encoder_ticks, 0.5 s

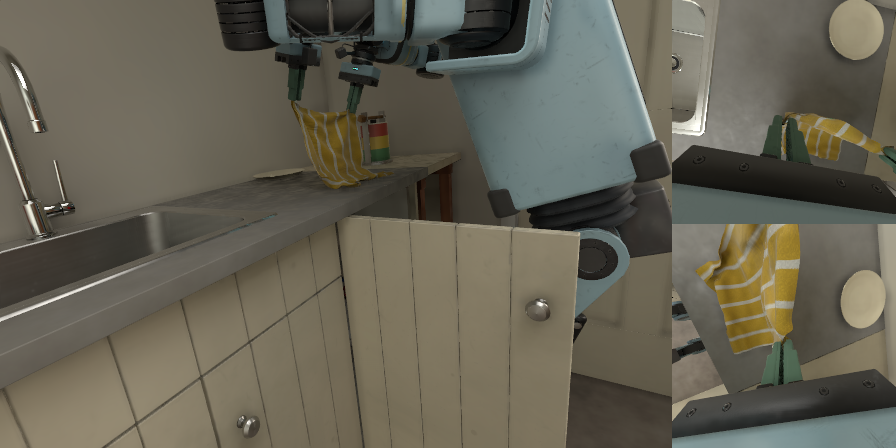R joints 112 35 -77 115 83 -91 -8, 468 -100 1111, 31 15 -94, 95 -8 30, 2. L joints 114 29 -73 104 81 -101 68, 506 107 1154, 34 -3 -94, -8 -100 0, 8. Torso joints 469. Base. Camera -94 836 1064, 56 -78 -26, -83 -55 -12
3325,2450,1172,3354,2997,1015,1959,2,3346,2380,1221,3233,2966,895,2821,8,469,0,0,2048

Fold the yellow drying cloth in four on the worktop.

3404,2443,1222,3441,3056,954,2056,0,3498,2423,1187,3341,3089,901,2916,6,469,0,0,2048
